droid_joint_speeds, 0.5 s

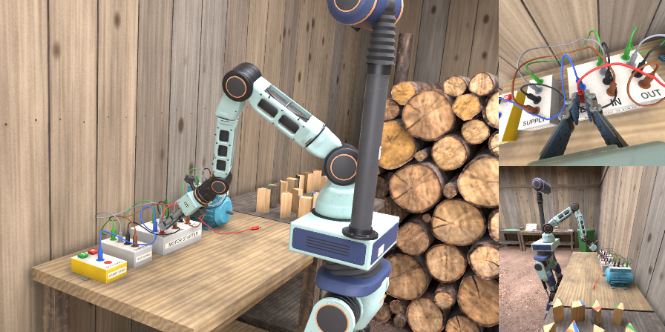R joints -23 51 -24 121 -14 -38 29, 627 18 99, 74 3 -67, 2 -100 -1, 13. Torso joints 426. Base. Camera -438 1335 646, 49 -85 -19, -86 -51 6

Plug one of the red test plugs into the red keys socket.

[0.00, -0.12, -0.01, 0.05, -0.03, 0.06, -0.01, 0.83, 0.000, 0.000, 0.000, 0.000]
